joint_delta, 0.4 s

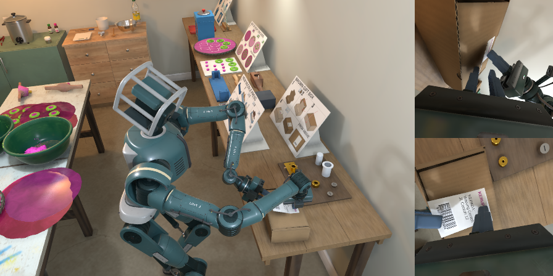R joints 80 21 -74 60 -92 84 -60, 601 -95 95, 4 30 -95, 99 10 7, 0. L joints 101 1 -123 106 18 -71 41, 513 -92 113, 88 -29 -38, 41 6 91, 22. Torso joints 334. Base. Camera 380 -1034 1156, -10 79 -60, 99 9 -6

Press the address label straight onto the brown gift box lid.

R494496497493499496495500 L501501501500501502499506 B500500500
